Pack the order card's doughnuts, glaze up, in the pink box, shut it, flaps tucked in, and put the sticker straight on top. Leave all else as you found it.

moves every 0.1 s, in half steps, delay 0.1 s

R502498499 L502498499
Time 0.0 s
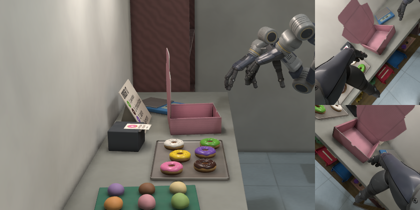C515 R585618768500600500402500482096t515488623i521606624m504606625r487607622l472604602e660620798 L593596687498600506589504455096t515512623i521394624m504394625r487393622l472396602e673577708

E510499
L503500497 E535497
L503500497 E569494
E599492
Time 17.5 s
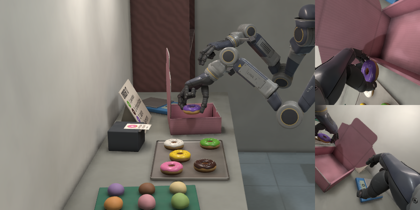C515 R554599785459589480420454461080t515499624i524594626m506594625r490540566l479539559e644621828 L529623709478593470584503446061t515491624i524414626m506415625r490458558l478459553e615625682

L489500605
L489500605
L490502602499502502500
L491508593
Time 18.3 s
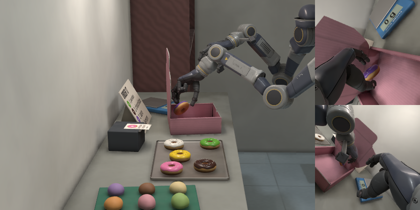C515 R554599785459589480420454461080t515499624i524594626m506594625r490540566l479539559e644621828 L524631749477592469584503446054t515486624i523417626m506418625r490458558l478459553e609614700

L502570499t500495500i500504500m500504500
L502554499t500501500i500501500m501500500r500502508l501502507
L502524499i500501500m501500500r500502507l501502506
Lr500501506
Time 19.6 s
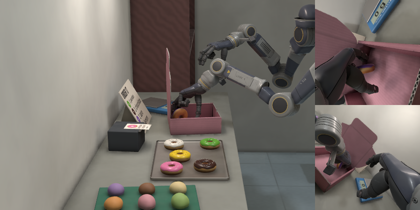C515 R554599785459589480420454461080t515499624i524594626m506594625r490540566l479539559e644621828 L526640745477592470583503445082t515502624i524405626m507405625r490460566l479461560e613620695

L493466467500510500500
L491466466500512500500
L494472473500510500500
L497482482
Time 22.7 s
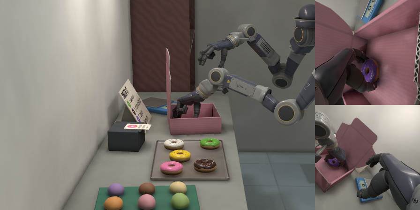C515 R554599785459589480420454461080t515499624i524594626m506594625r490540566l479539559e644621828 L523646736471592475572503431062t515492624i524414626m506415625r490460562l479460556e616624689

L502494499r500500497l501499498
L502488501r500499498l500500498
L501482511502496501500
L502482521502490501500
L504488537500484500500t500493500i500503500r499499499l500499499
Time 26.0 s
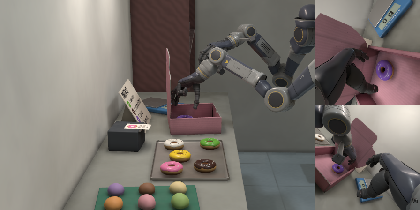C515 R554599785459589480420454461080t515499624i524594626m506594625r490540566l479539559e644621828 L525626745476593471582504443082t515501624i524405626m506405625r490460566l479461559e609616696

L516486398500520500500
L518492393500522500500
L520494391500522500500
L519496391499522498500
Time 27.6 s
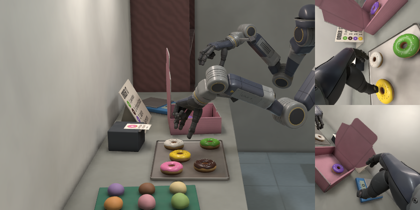C515 R554599784459589480420454461080t515499624i524594626m506594625r490540566l479539559e644621828 L517630653464593492530503405082t515502624i524405626m506405625r490460566l479461559e605611652

L488506448500512500500
L497502476
L500500492
hold
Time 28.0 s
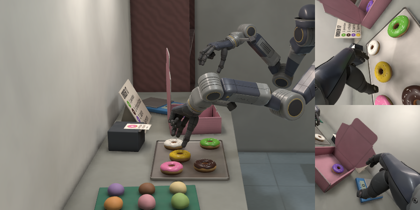C515 R554599784459589480420454461080t515499624i524594626m506594625r490540566l479539559e644621828 L514631644463593495523504403082t515502624i524405626m506405625r490460566l479461559e602606648

hold
hold
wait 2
L503500503
hold
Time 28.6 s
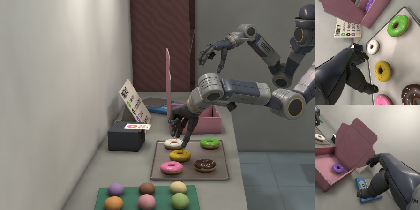C515 R554599784459589480420454461080t515499624i524594626m506594625r490540566l479539559e644621828 L514631644463593494523503403082t515502624i524405626m506405625r490460566l479461559e602605648

hold
L502498501
hold
L502500501
L502510501
L501522502
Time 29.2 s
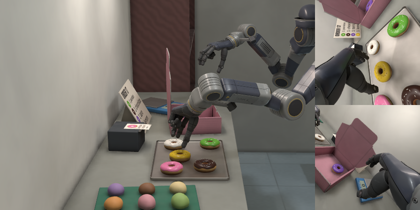C515 R554599784459589480420454461080t515499624i524594626m506594625r490540566l479539559e644621828 L514632644463593494523503403082t515502624i524405626m506405625r490460566l479461559e603606648

L503538503499502502500
L503550503t500496500i500503500m500504500
L502548501t500495500i500504500m500505500
L502540501t500492500i500508500m500508500
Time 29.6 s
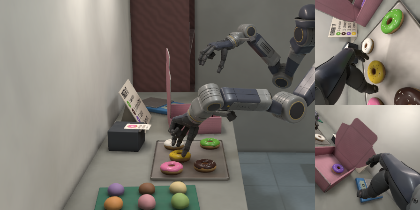C515 R554599784459589480420454461080t515499624i524594626m506594625r490540566l479539559e644621828 L514642644463593495522503403076t515499625i524407626m506408625r490460566l479461559e604609649

L502524501t500489500i500511500m500512500
L502510501t500489500i500511500m500511500
Lt500498500i500499500m500500499
L502500499t501494500i499499500m500499499r500500497l500500498
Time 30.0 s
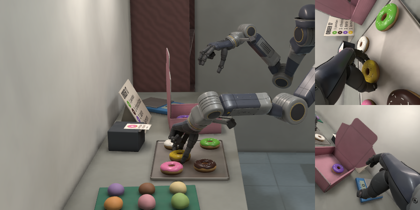C515 R554599784459589480420454461080t515499624i524594626m506594625r490540566l479539559e644621828 L514646645462592495522503403064t515494624i524415626m506416626r490460566l479461559e605610649

Ll501500497
Lt501493500i499504500m500503500r500500497
Lt500495500i500505500m500505500r500500497l501499498
Lt500495500r500500497l500500498
Ll500500498
L502492501t500494500r500499498l500500498
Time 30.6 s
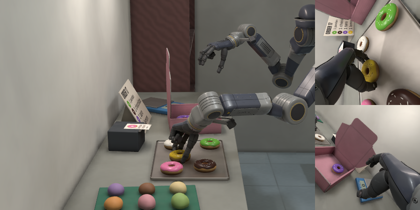C515 R554599784459589480420454461080t515499624i524594626m506594625r490540566l479539559e644621828 L514646644462592494522503403062t515492624i524414626m506415625r490460561l479460556e605610649

L502482501m500503500r500499498l500499498
L502458501
L502438501
L502432501r500499499
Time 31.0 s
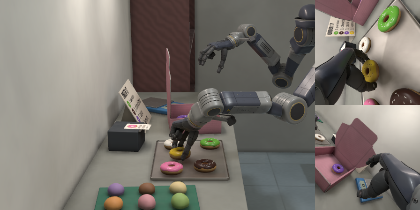C515 R554599784459589480420454461080t515499624i524594626m506594625r490540566l479539559e644621828 L514640644462592494522503403062t515492624i524414626m506416625r490459559l478460553e604608649

L504440501
L502462499
L502484499
hold
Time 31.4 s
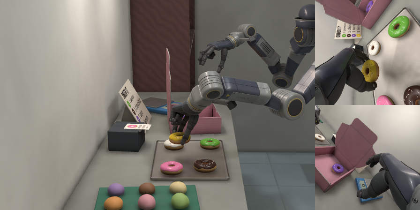C515 R554599784459589480420454461080t515499624i524594626m506594625r490540566l479539559e644621828 L514629644462592494522503403061t515491624i524415626m506416625r490458558l478459553e602605648

L502498501
hold
hold
L507496517
L512494537
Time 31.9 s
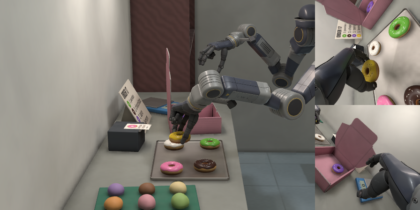C515 R554599784459589480420454461080t515499624i524594626m506594625r490540566l479539559e644621828 L514629645462592494522503403061t515491624i524415626m506416625r490458558l478459553e602605648

L520492565
L526488587
L530488601
L531488604
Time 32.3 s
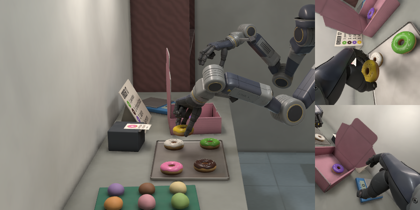C515 R554599784459589480420454461080t515499624i524594626m506594625r490540566l479539559e644621828 L520627663462592494522503403061t515491624i524415626m506416625r490458558l478459553e606614657

L531488604501502498500
L531486604
L531486604
L529488603
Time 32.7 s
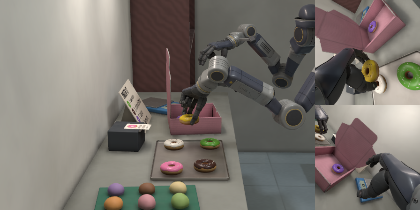C515 R554599784459589480420454461080t515499624i524594626m506594625r490540566l479539559e644621828 L526624687463593495522503402061t515491624i524415626m506416625r490458558l478459553e609620666

L529488603502502501500
L531492605
L531496604
L531498604500502500500
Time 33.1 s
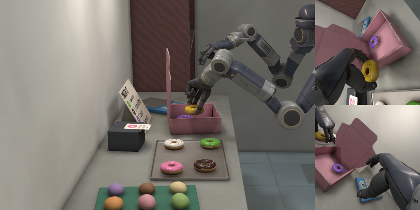C515 R554599785459589480420454461080t515499624i524594626m506594625r490540566l479539559e644621828 L533623710463593495521503402061t515491624i524415626m506416625r490458558l478459553e612623674

L531500605
L531502605e508504544
L532502602
L529504597
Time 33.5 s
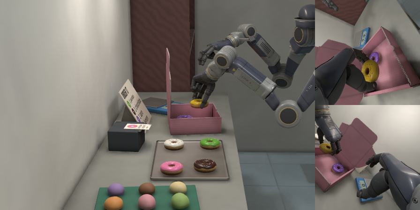C515 R554599785459589480420454461080t515499624i524594626m506594625r490540566l479539559e644621829 L538623730463593495520503402061t515491624i524415626m506416625r490458558l478459553e613623681

L523518576502502501500
L516536551
L510556524
L505568506
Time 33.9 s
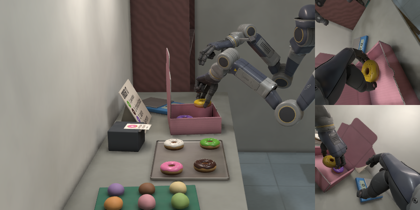C515 R554599785459589480420454461080t515499624i524594626m506594625r490540566l479539559e644621829 L542629746463593496519504402061t515491624i524415626m506416625r490458558l478459553e615624687

L503568497
L503560497499500502500
L502542499
L501524498t500495500
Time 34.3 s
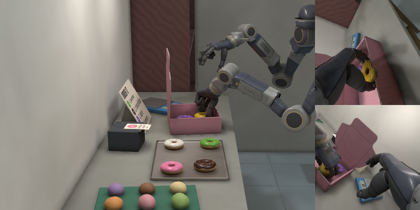C515 R554599785459589480420454461080t515499624i524594626m506594625r490540566l479539559e644621829 L543644746462592496519503402061t515491624i524415626m506416625r490458558l478459553e622630684

L501510498t500498500i500501500m500501500
Lt500501500i500499500m500499500
Lt500502500i500498500m500498500
Lt500504500i500496500m500496500
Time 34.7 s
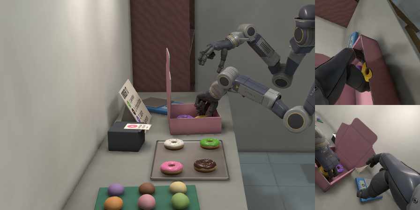C515 R554599785459589480420454461080t515499624i524594626m506594625r490540566l479539559e644621829 L542646746462592496519504402063t515492624i524414626m506415625r490458558l478459553e623630684

Lt500505500i500495500m500495500
Lm500495500r500500502l500500502
Lr500500504l500500503
L502500499r500501503l500501503
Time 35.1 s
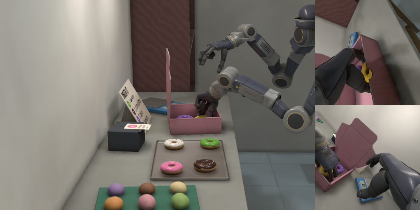C515 R554599785459589480420454461080t515499624i524594626m506594625r490540566l479539559e644621829 L542646746462592496519504402073t515497624i524409626m506409625r490458560l478460554e623630684

Lr500500502l500500503
Lr500500502
Lr500500502l500500502
Lr500500502
Lr500500502
Ll501500501
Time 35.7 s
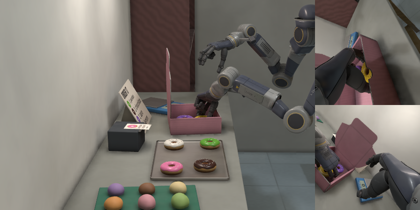C515 R554599785459589480420454461080t515499624i524594626m506594625r490540566l479539559e644621829 L543646746462592496519504402074t515497624i524409626m506409625r490459564l478460558e623630684

L501498496
Lr500501501
L501498496l500501501
Lr500501501
hold
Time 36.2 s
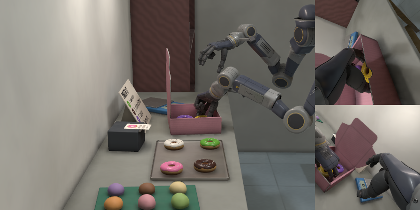C515 R554599785459589480420454461080t515499624i524594626m506594625r490540566l479539559e644621829 L542646746462592496519504402074t515497624i524409626m506409625r490460566l478461560e623630684

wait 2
L502498499
L502490499
L502478499
L502454499
L501432496t500504500i500496500m500496500
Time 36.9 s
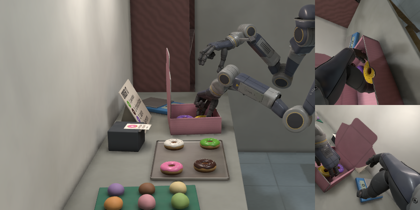C515 R554599785459589480420454461080t515499624i524594626m506594625r490540566l479539559e644621829 L543641746462592496519504402074t515497624i524409626m506409625r490460566l478461560e621629685

L500420487
L500422473500498500500
L498442443500494500500
L496468415501492498500
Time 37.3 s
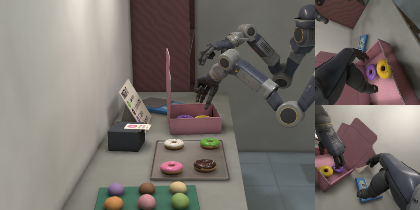C515 R554599785459589480420454461080t515499624i524594626m506594625r490540566l479539559e644621829 L542625739462592495521504402081t515501624i524405626m506405625r490460566l478461560e615625684

L495486398501492498500
L493492391500492500500
L493494391500492500500
L493496391498492499500
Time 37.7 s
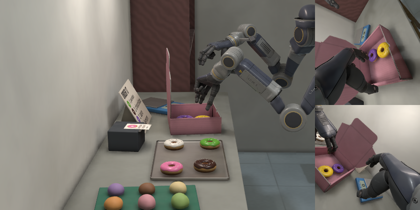C515 R554599784459589480420454461080t515499624i524594626m506594625r490540566l479539559e644621829 L540623716463592493527504404081t515501624i524405626m506405625r490460566l478461560e617627677

L493498391498492499500
L493502391500490500500
L493506391500490500500
L494510389500492500500
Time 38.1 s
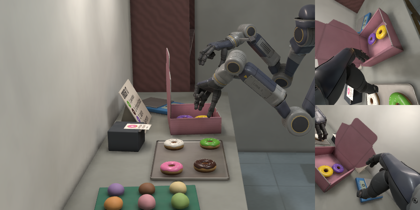C515 R554599785459589480420454461080t515499624i524594626m506594625r490540566l479539559e644621829 L538624692463592490534504406081t515501624i524405626m506405625r490460566l478461560e618628670

L493510391500492500500
L493510391500490500500
L493510391498490499500
L493510391498492499500e494488473
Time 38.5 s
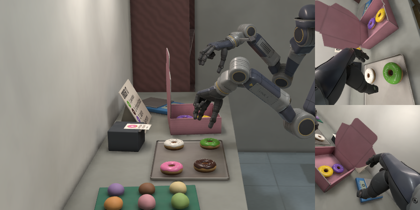C515 R554599785459589480420454461080t515499624i524594626m506594625r490540566l479539559e644621829 L537626671464593489539504408081t515501624i524405626m506405625r490460566l478461560e619628664

L493510391500492500500e492486472
L495512392500492500500
L493510391500490500500
L493510393500490500500
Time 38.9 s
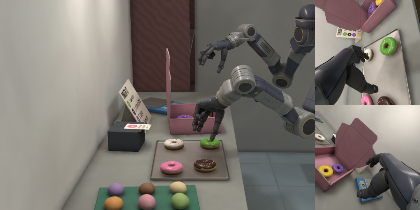C515 R554599784459589480420454461080t515499624i524594626m506594625r490540566l479539559e644621828 L535629644465593486546504411081t515501624i524405626m506405625r490460566l478461560e617624655

L494510396498492499500
L494508402498492501500
L495504425499494502500
L499502454500496500500
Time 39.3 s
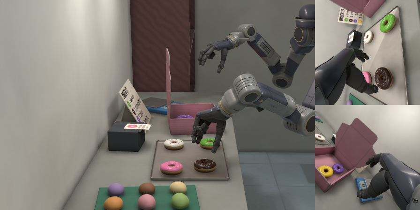C515 R554599784459589480420454461080t515499624i524594626m506594625r490540566l479539559e644621828 L533631623466593484550504414081t515501624i524405626m506405625r490460566l478461560e615618647

L500502479
hold
L502498501
hold
hold
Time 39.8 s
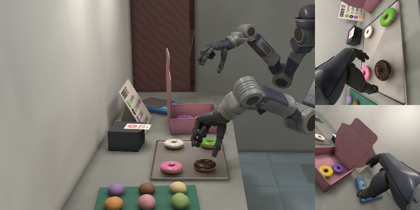C515 R554599784459589480420454461080t515499624i524594626m506594625r490540566l479539559e644621828 L533631621466593483551503414081t515501624i524405626m506405625r490460566l478461560e614617645

hold
L501498502
hold
L501500502
hold
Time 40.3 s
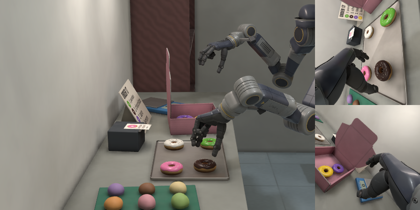C515 R554599784459589480420454461080t515499624i524594626m506594625r490540566l479539559e644621828 L533631621466593483551503414081t515501624i524405626m506405625r490460566l478461560e614617645

hold
hold
L503508503
L503522505
L503540505
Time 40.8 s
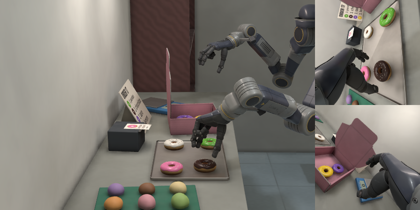C515 R554599784459589480420454461080t515499624i524594626m506594625r490540566l479539559e644621828 L533634621466593483551503414081t515501624i524405626m506405625r490460566l478461560e615619646

L503552505t500496500i500503500m500504500
L501548502t500495500i500504500m500505500
L502538501t500491500i500508500m500509500
L502522501t500488500i500511500m500512500
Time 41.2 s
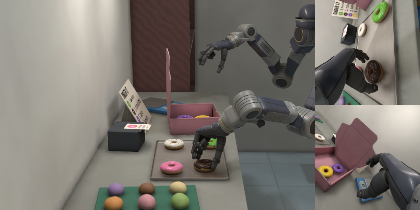C515 R554599784459589480420454461080t515499624i524594626m506594625r490540566l479539559e644621828 L533644622466593484551503414072t515496624i524409626m506410625r490460566l478461560e618622648

L502510501499498502500t500489500i500511500m500510500
Lt500501500i500498500m500505500
Lt501497500i500499500m500500499
L502502499t502492500i499500500m500501499r500500497l501500497
